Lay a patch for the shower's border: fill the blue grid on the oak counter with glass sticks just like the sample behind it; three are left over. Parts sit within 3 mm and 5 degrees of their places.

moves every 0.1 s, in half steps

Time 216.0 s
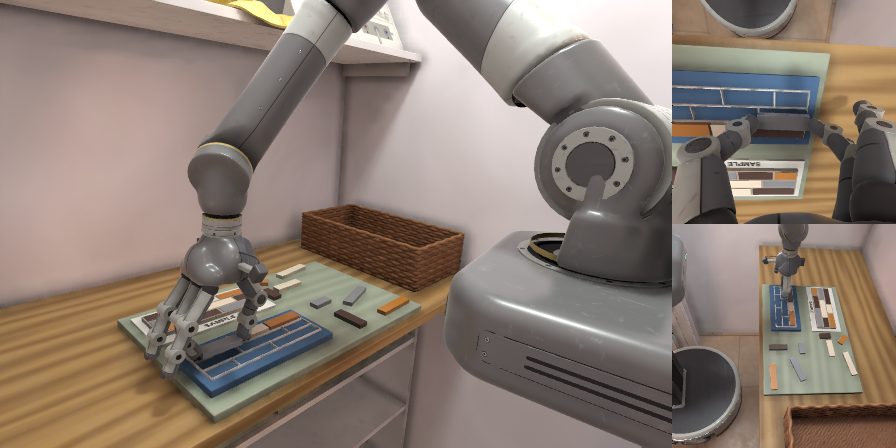C515 R456593403497600497430496428066t500453676i530598675m500543678r470596676e519447411

hold
R500500500
hold
hold
hold
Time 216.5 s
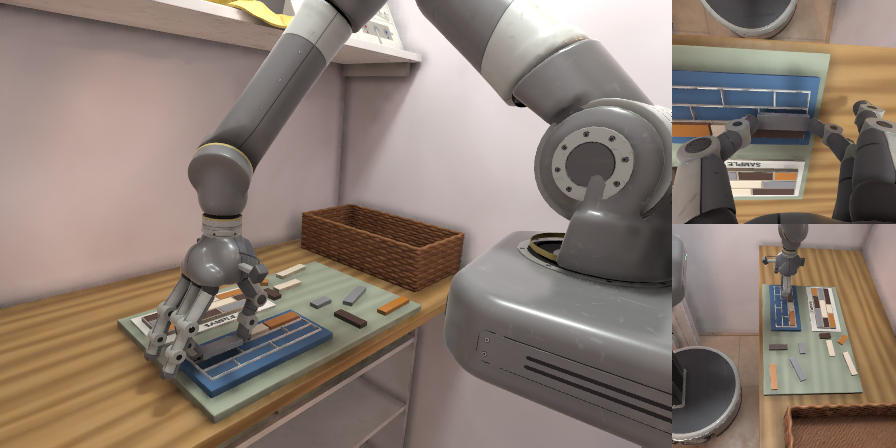C515 R456593403498600497430496428066t500453676i530598675m500543678r470596676e519447411

R498508500500498500500
R498516502502498500500
R498518502
R500514500
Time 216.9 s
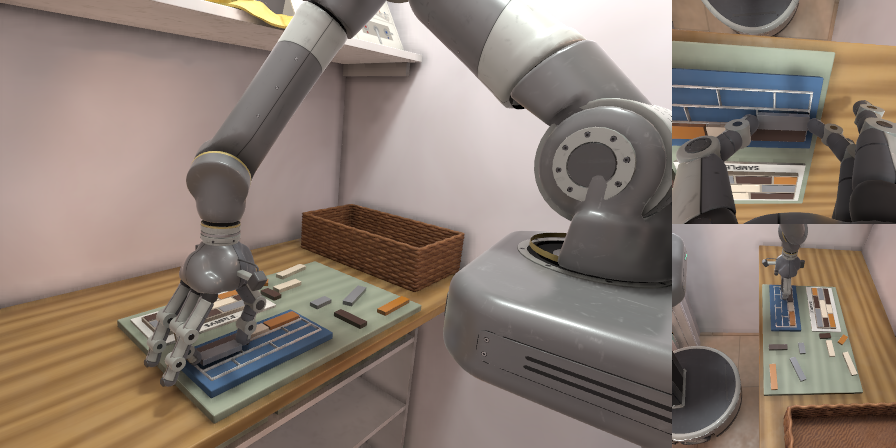C515 R455597403498600498431497428066t500453676i530598675m500543678r470596676e517448411

R502510500
R502506500t500508499i500501499m500488498r500499500
Rt500503500i500500499m500496500
R500502500t500499500i500500501m500501500r500501500
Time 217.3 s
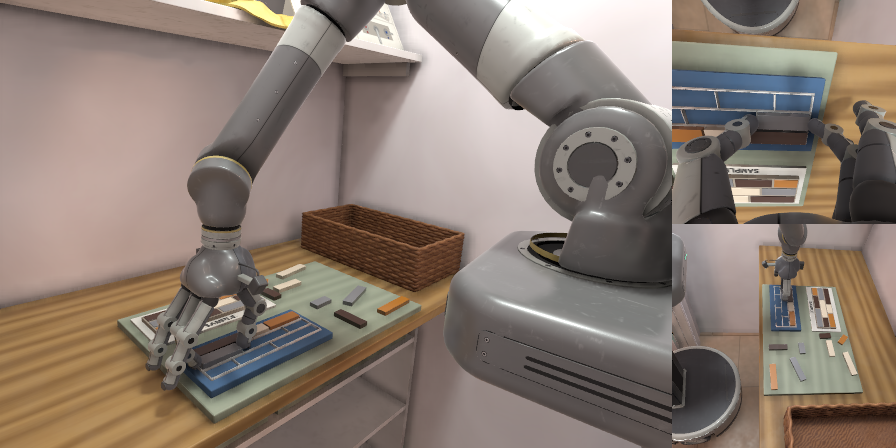C515 R456598403498600498431497428067t500453676i530598675m500543678r470595676e516449411

R500500500t500498500m500502500r500501500
Rt500496500i500499501m500503500
hold
Rt500498500i500500499m500503500r500507497
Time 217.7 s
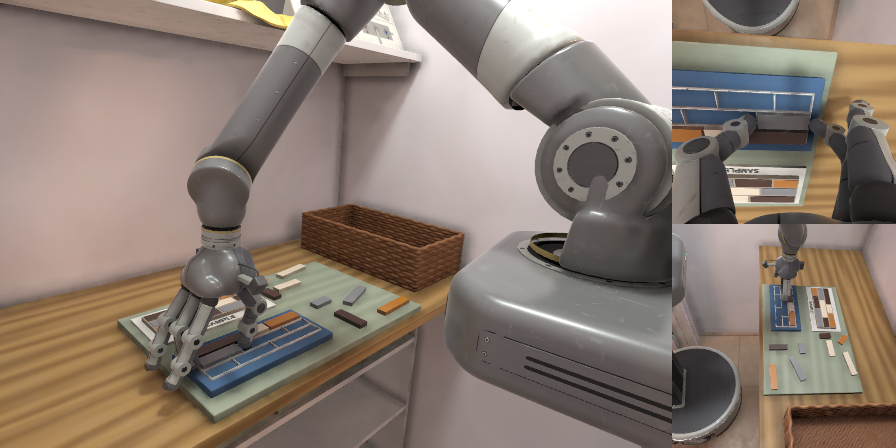C515 R456598403498600498431497428074t500450676i530595678m500547678r470596676e516449411

Ri500517490r500517491
Ri500526482r500517490
Ri500522486r500512492
Ri500514490r500505496
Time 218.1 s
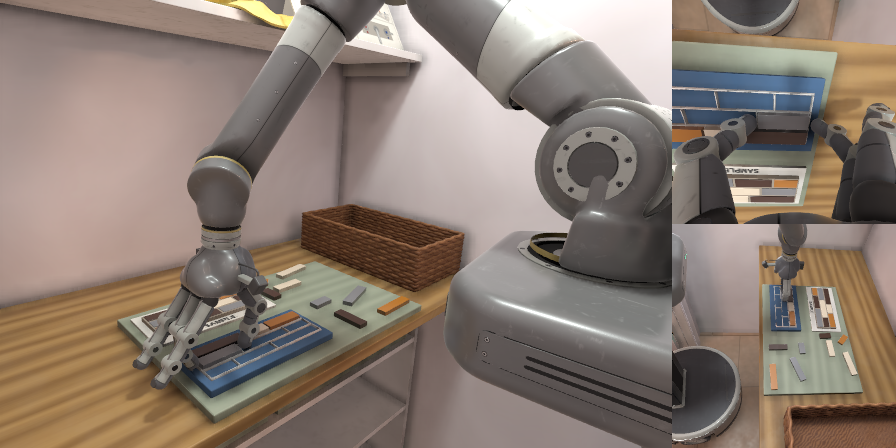C515 R456598403498600498431497428075t500450676i530615666m500548678r470612667e516449411

Rr500506496
Ri500506495
R500498500i500506495r500510491
R500490500i500505495r500509492
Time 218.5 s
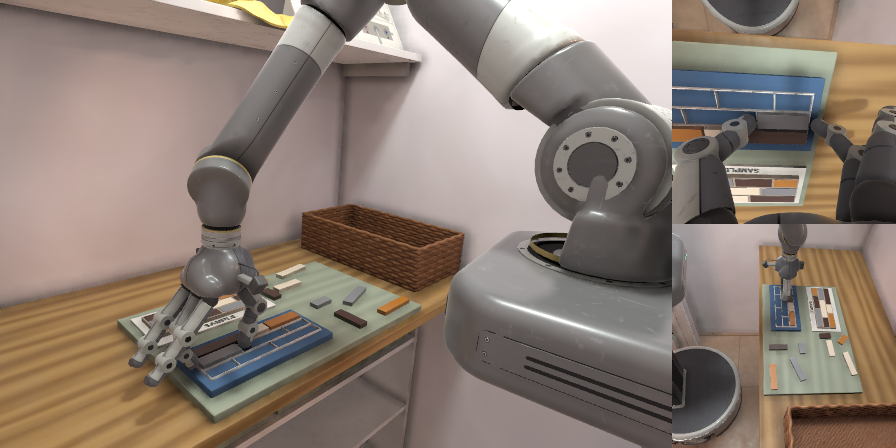C515 R456597403498600498431497428076t500449676i530622659m500548678r470620661e516449411

R500478500
R500464500i500503497
R500458500i500503497
R500472500i500503497
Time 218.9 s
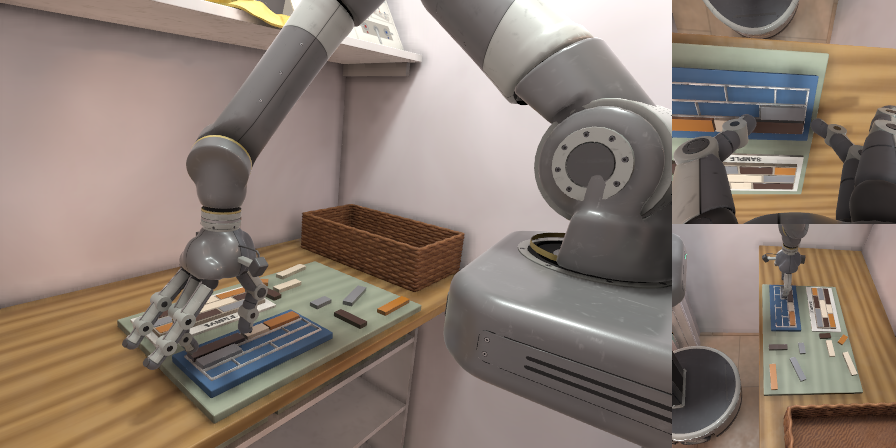C515 R456591403498600498431497428076t500449676i530621661m500548678r470624657e520445409

R500492500i500503497
Ri500503497
Ri500503497
Ri500505496
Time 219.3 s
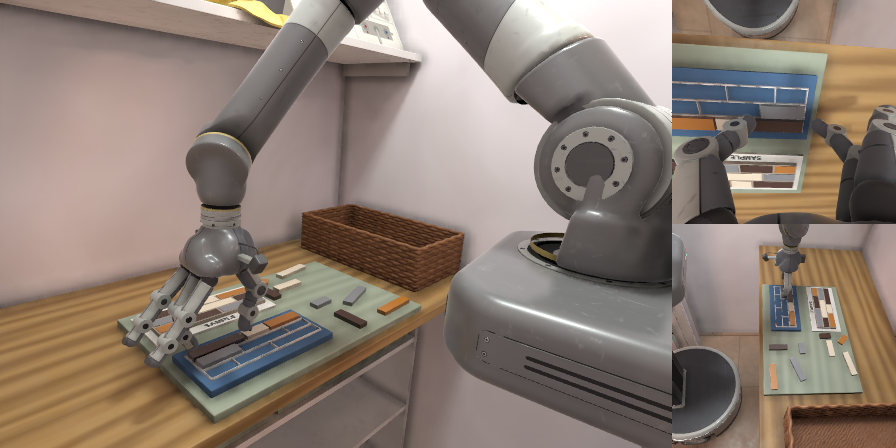C515 R456590403498600498431497428076t500449676i530618663m500548678r470624657e520444409

Rt500494502m500507502
Rt500480504m500520503
Rt500466502i500504496m500529502
Rt500468499i500503497m500530499
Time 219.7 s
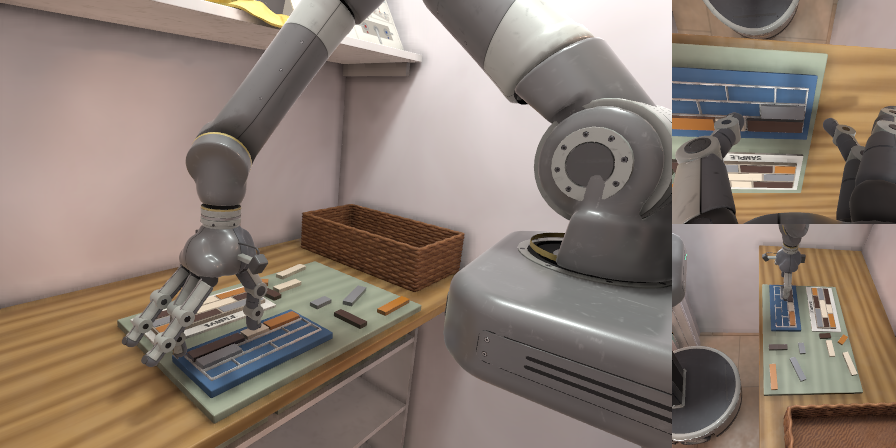C515 R456590403498600498431497428112t500432680i530622659m500567681r470624657e520444409

Rt500475496i500503497m500524497
Rt500488497i500505496
Rt500494498
Ri500502498
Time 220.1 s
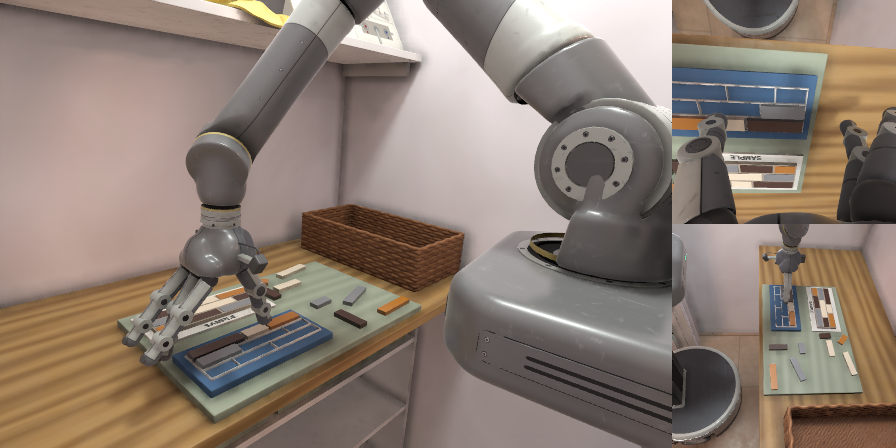C515 R456590403498600498431497428152t500409676i530625657m500590678r470624657e520444409

R500500502t500502499m500496499
R502500508500504500500t500511500m500488500
R503500516500510500500t500511500
R504498530500520500500t500511500m500489500
